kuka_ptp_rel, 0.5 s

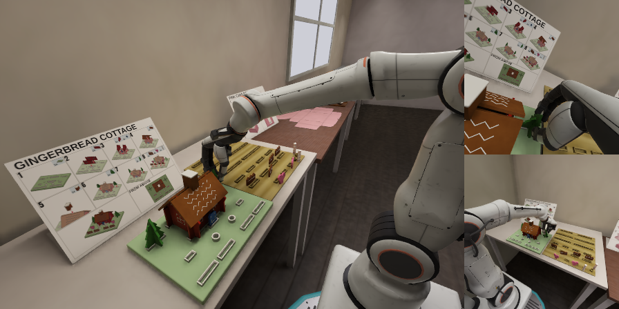R joints 3 -8 116 -17 39 8, 597 -17 79, 3 7 -100, 96 -26 1, 24, tips 21 42 177, 34 91 179, 9 85 178, -14 59 85, -31 57 78. Torso joints 333. Base. Camera 177 470 482, 51 -73 -46, -83 -56 -5

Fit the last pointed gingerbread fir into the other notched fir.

PTP_REL {A1 -0.05, A2 0.25, A3 1.00, A4 0.08, A5 -1.45, A6 0.79}
GRIP(21.2)
SET_thumb({thumb_x 0.0, thumb_y -1.3, thumb_z 1.0})
SET_middle({middle_x 0.0, middle_y 1.1, middle_z 0.0})
SET_ring({ring_x 0.2, ring_y -1.3, ring_z 3.8})
SET_little({little_x -0.1, little_y -1.1, little_z 2.7})
